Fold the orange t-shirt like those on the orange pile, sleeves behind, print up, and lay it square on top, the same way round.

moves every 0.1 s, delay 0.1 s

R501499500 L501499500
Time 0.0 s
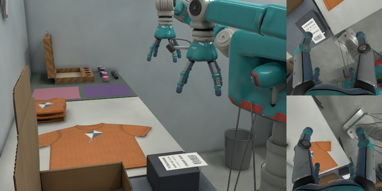C516 R520551567500600500549500413126t500427623i572500623m500572623r428500623e547508633 L540555466500600500451500587126t500573623i573500623m500427623r427500623e588512413

B500500498
B500500493
B500500484
L501498501 B500500475
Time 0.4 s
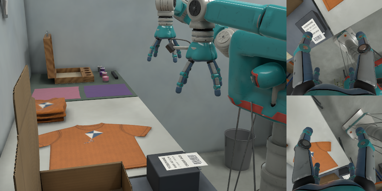C516 R520551568500600500548500412126t500427623i572500623m500572623r428500623e547508634 L539555467501600500452500588126t500573623i573500623m500427623r427500623e587512413

R502498502 L501498502 B500499468
B500498462
R500499501 L500499501 B500497455
B500496449
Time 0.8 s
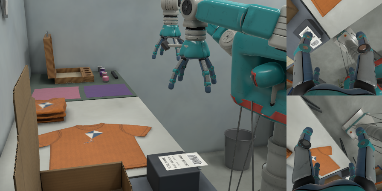C516 R527550578500600500539500408126t500427623i572500623m500572623r428500623e559507640 L535555476500600500461500592126t500573623i573500623m500427623r427500623e579512417

B500494444
B500492439
B500491434
L500499501 B500489430
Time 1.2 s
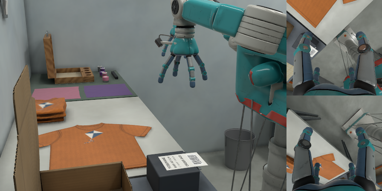C516 R539550594500600500522500402126t500427623i572500623m500572623r428500623e581506648 L530555491500600500478500597126t500573623i573500623m500427623r427500623e563512425

R501499501 B500487428
B500484426
B501482424
B501479423
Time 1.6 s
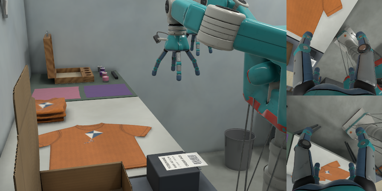C516 R560550610500600500499500400126t500427623i572500623m500572623r428500623e613505653 L527555513500600500501500600126t500573623i573500623m500427623r427500623e545512441

B501477423
B502474421
B504472418
B505469426
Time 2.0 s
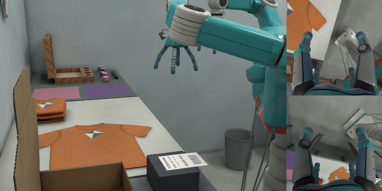C516 R586550622500600500474500404126t500427623i572500623m500572623r428500623e648505650 L530555536500600500526500597126t500573623i573500623m500427623r427500623e529512461

B506467434
B506465439
B505463446
B504461451
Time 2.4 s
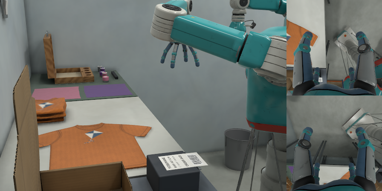C516 R612550628500600500451500413126t500427623i572500623m500572623r428500623e680505639 L536555559500600500549500587126t500573623i573500623m500427623r427500623e517512487

B504459454
R500499500 B504456461
B503455468
B502453474
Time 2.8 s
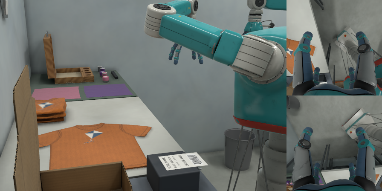C516 R631551629500600500436500423126t500427623i572500623m500572623r428500623e701506627 L544555574500600500564500577126t500573623i573500623m500427623r427500623e512512509

B501451479
B501450482
R500499500 B500449486
B500448497
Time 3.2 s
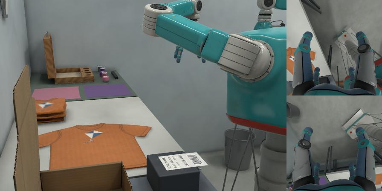C516 R641551628500600500428500430126t500427623i572500623m500572623r428500623e711506618 L549555582500600500571500570126t500573623i573500623m500427623r427500623e510512521

B499447501
B501447503
R501498499 B509447501
L501499500 B522447511
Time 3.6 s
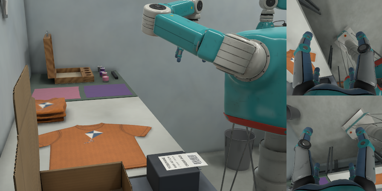C516 R643550628500600500427500432126t500427623i572500623m500572623r428500623e713506616 L550555584500600500573500569126t500573623i573500623m500427623r427500623e510512525

B534448518
B543449520
B551450520
B557451520
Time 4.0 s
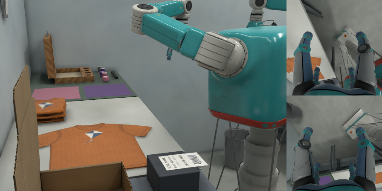C516 R633551641500600500425500433126t500427623i572500623m500572623r428500623e705507626 L539555599500600500574500567126t500573623i573500623m500427623r427500623e500512538

B560452521
B560453521
B558454520
B552455521
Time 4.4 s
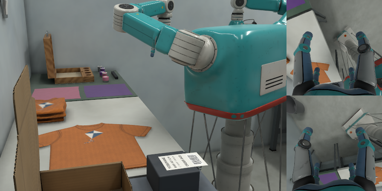C516 R615551661500600500425500434126t500427623i572500623m500572623r428500623e688507645 L521555619500600499574500567126t500573623i573500623m500427623r427500623e482512558

L501498498 B543455522
B533456522
B521456523
hold
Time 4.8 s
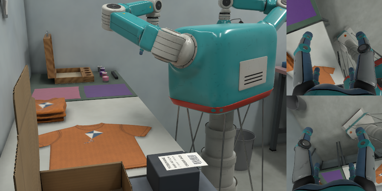C516 R604551673500600500425500434126t500427623i572500623m500572623r428500623e676507659 L510555633500600499575500566126t500573623i573500623m500427623r427500623e469512573

B501456529
B498457524
B497459522
B497459528
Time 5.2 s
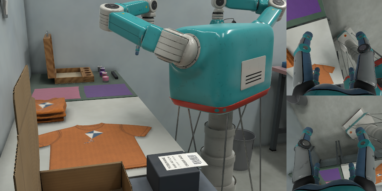C516 R595550676500600500430500428126t500427623i572500623m500572623r428500623e668507667 L505555628500600500569500572126t500573623i573500623m500427623r427500623e467512568

B497461533
R500499499 B497462542
R499499500 B497463551
L500499499 B497465556
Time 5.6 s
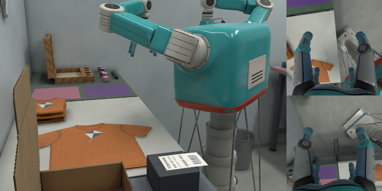C516 R583551677500600500439500421126t500427623i572500623m500572623r428500623e655507678 L499555619500600500561500579126t500573623i573500623m500427623r427500623e468512554

L500499499 B497467562
R500499499 B497469566
B498471569
B498474571
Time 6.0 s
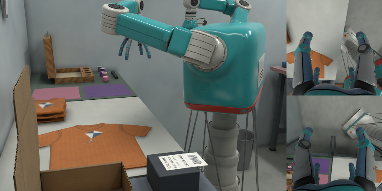C516 R558551675500600500459500409126t500427623i572500623m500572623r428500623e630509692 L489555599500600500541500591126t500573623i573500623m500427623r427500623e474512532

R500499500 B499476576
B499479575
L500499499 B500481576
B500484574
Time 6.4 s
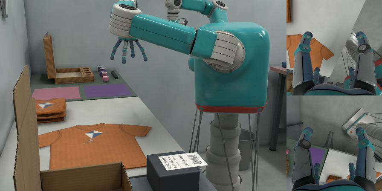C516 R534551668500600500480500402126t500427623i572500623m500572623r428500623e601509701 L484555579500600500519500598126t500573623i573500623m500427623r427500623e484512510

B501486572
B502489568
B503490564
B503492559
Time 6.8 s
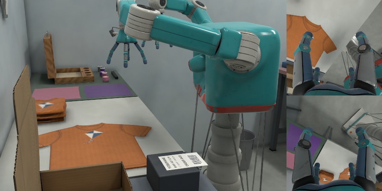C516 R514550658500600500500500400126t500427623i572500623m500572623r428500623e572509703 L483555560500600500499500600126t500573623i573500623m500427623r427500623e498512492

B503494550
B503496540
R501499500 B503497532
L500499501 B503498523
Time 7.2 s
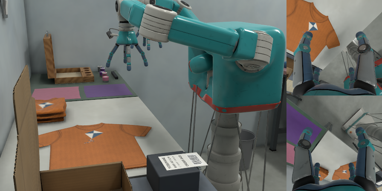C516 R501551648500600500514500401126t500427623i572500623m500572623r428500623e551509701 L484555547500600500485500599126t500573623i573500623m500427623r427500623e509512481

B502499514
R502499501
hold
L502498501
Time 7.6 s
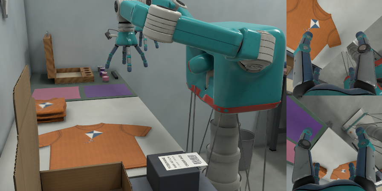C516 R498551646500600500517500402126t500427623i572500623m500572623r428500623e545508700 L484555544501600500482500598126t500573623i573500623m500427623r427500623e512512478

hold
hold
R501498500
hold
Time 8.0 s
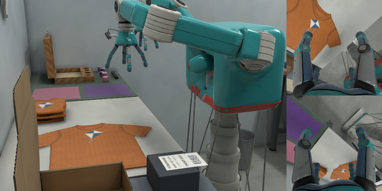C516 R498551646500600500518500402126t500427623i572500623m500572623r428500623e545508699 L484555544501600500482500598126t500573623i573500623m500427623r427500623e512512478

hold
hold
Li501500500r499500500
Li507500497r493500497
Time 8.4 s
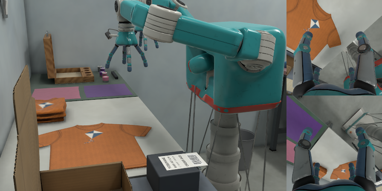C516 R498551646500600500518500402126t500427623i572500623m500572623r428500623e545508700 L484555544500600500482500598126t500573623i573500623m500427623r427500623e512512478

Li513500493r487500493
Li519500488r481500488
hold
Li512500491r488500491
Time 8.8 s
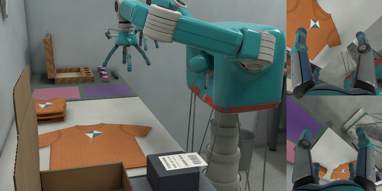C516 R498551646500600500518500402126t500427623i572500623m500572623r428500623e545508700 L484555544500600500482500598126t500573623i587500616m500427623r413500615e512512478

hold
Li504500497r496500497
hold
Ri501500499r499500499
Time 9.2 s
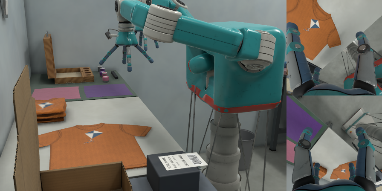C516 R498551646500600500518500402126t500427623i572500623m500572623r428500623e545508700 L484555544500600500482500598126t500573623i596500609m500427623r404500609e512512478

Ri507500497r493500497
Ri512500494r488500494
Ri519500489r481500489
hold
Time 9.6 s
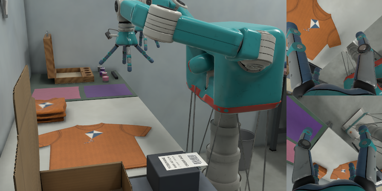C516 R498551646500600500518500402126t500427623i580500620m500572623r420500620e545508700 L484555544500600500482500598126t500573623i596500608m500427623r404500608e512512478

Ri511500492r489500492
Ri507500494r493500494
hold
hold
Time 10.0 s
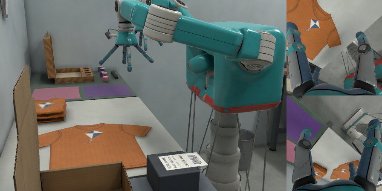C516 R498551646500600500518500402126t500427623i594500610m500572623r406500610e545508700 L484555544500600500482500598126t500573623i596500608m500427623r404500608e512512478

R499501494500503500500t500507500m500493500e480523503 L501501495500503500500t500492500m500508500
R497504486500506500500t500512500m500488500e464537502 L502503489500506500500t500488500m500512500
R494506482500508500500t500512500m500489500e461534496 L501505486500508500500t500489500m500511500
R494506480500509500500t500509499m500490499 L501505484500509500500t500491499m500511499
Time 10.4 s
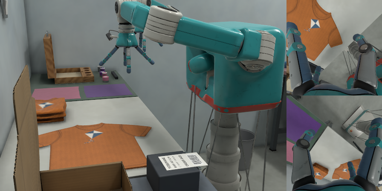C516 R497552642500600500512500401114t500436624i596500609m500564624r404500609e537516700 L484557541501600500488500599114t500563624i596500608m500437624r404500608e512513476

R495506478500509500500t500506500m500490500e468517489 L502505482500510500500t500493500m500511500
R494507477500510500500t500505500m500489500e471509486 L502506482500510500500t500495500m500511500
R493508474500511500500t500505500m500488500e474503486 L502507480500511500500t500495500m500512500
R493509473500512500500t500506500m500489500e473505484 L502508478500512500500t500494500m500512500
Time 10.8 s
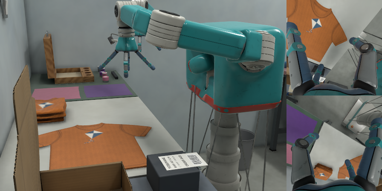C516 R494555634500600500499500400096t500444623i596500608m500553623r404500608e523524696 L485559534500600500501500600095t500556623i596500608m500447623r404500608e514516469

R493509471500513501500t500507500m500489500e472505481 L502508477500513500500t500493500m500512500
R492510470499513500500t500508500m500488500e473503478 L502509476500513500500t500492500m500512500
R491510469499514500500t500508500m500488500e473504476 L503509475500514500500t500492500m500512500
R491510468500515500500t500508500m500489500 L503509475499515500500t500492500m500507500
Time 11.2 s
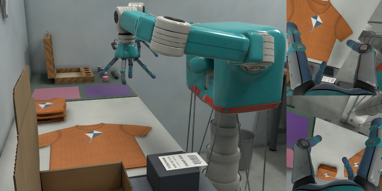C516 R490561619501600500477501403072t500453623i596500608m500539623r404500608e511526687 L485564523500600500523500597071t500547623i596500608m500462623r404500608e517519459

R492511467500515500500t500509500m500494500 L502510474499515500500t500490500m500505500
R491512467499515500500t500512500m500495500e478500473 L502510473500515500500t500488500m500504500e506505489
R490512466499515501500t500512500m500498500e480498473 L503510472500515500500t500494500m500502500e513509478
R491511466500515501500t500507498i499500501m500488496r501500501 L503510472500515500500t500493498i499500501m500514496r501500501
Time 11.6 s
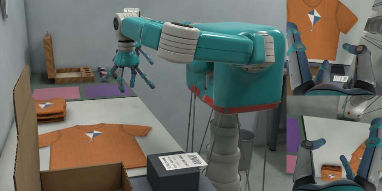C516 R485566604501600500455501411052t500465623i596500608m500530623r404500608e499528675 L486569511501600499545500589052t500535623i596500608m500469623r404500608e521522450

R491511465500515500500t500503500i501500500m500499500r499500500 L503510472500515500500t500496500i499500500m500501500r501500500
R490512465499516500500t500501500 L502510472500516500500t500492498m500510497
R490511465499516500500 L503510472500516500500t500485495i497500502m500517493r503500502
R491511466500515500500 L503509473500515500500t500500501i503500497m500496501r497500497
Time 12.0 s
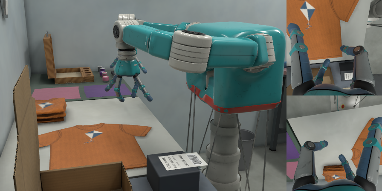C516 R480572589501600500435501424044t500470623i597500608m500527623r403500608e490531661 L486574499500600500565500576037t500528622i593500611m500477621r407500611e527526441

R491511467500515501500 L502509474500515500500i503500497r497500497
R491511468499514501500m500501500 L502509474500515500500t500508503i507500494r494500494
R491510468499514500500 L503509475500514500500
R492510469500514500500 L503509476500513500500i503500497
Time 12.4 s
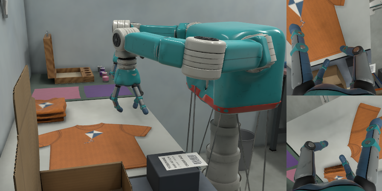C516 R475578574500600500420500440045t500470623i595500610m500529623r405500610e485534647 L487579487500600500580500560043t500529623i594500611m500473623r407500612e534529434

R493509471500513500500 L502508477500513500500i501500499r497500497
R493509473500512501500 L502507478500512500500r497500497
R493508475500511501500 L502507480499511500500
R493507476499511500500 L502507481499511500500
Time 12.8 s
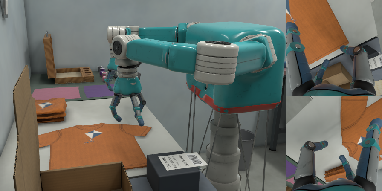C516 R472582562500600501410501457045t500470623i595500610m500529623r405500610e483536634 L488583477500600500590500543045t500529623i596500609m500471623r407500612e540531428

R494507478499510500500 L502506482500510500500
R495506480500509500500 L502505484500509501500
R496505482500508501500 L502505486500508501500
R496504485500507501500 L502504488500507500500
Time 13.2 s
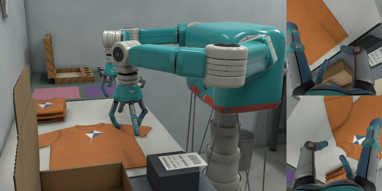C516 R469586552501600500404501471045t500470623i595500610m500529623r405500610e483538624 L488586470500600500596500529045t500529623i596500608m500471623r407500612e545532425

R498502491 L502501493
L501499498500501500500
hold
hold
